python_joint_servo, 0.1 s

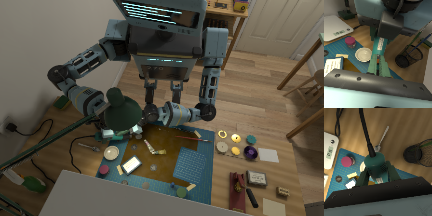R joints 108 49 -89 112 -113 100 128, 495 -290 886, 13 -32 -94, -91 -40 1, 45. L joints 73 3 -70 97 -148 49 16, 461 -213 884, 34 -80 -50, -92 -40 1, 9. Torso joints 408. Base. Camera 880 13 1760, -56 -1 -83, -6 100 3
right.servo_j([1.878, 0.851, -1.555, 1.950, -1.974, 1.746, 2.239])
right.gripper.move(0.045)
left.servo_j([1.266, 0.054, -1.214, 1.698, -2.576, 0.853, 0.278])
left.gripper.move(0.009)
torso.move(0.408)
base.move(0.000, 0.000, 0.000)

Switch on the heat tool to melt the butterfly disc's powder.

right.servo_j([1.879, 0.853, -1.553, 1.950, -1.972, 1.746, 2.236])
right.gripper.move(0.035)
left.servo_j([1.265, 0.057, -1.215, 1.700, -2.576, 0.856, 0.279])
left.gripper.move(0.000)
